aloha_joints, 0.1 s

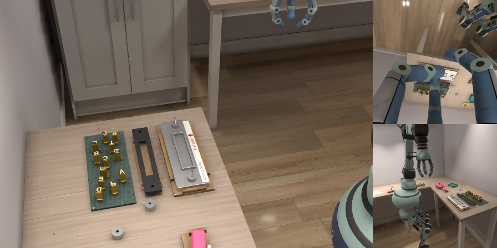R joints 67 4 99 8 73 -159, 180 -378 335, 0 0 -100, 0 100 0, 25, tips 0 7 131, 23 14 149, -23 14 149. Torso joints 264. Base. Camera 353 714 922, 6 -76 -65, -100 -7 0
[1.165, 0.077, 1.729, 0.143, 1.279, -2.773, 0.18, 0.000, 0.007, 0.131, 0.023, 0.014, 0.149, -0.023, 0.014, 0.149, 0.264, 0.000, 0.000, 0.000]

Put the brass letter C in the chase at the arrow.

[1.166, 0.077, 1.729, 0.143, 1.279, -2.774, 0.21, 0.000, 0.025, 0.112, 0.020, 0.011, 0.147, -0.020, 0.011, 0.147, 0.264, 0.000, 0.000, 0.000]
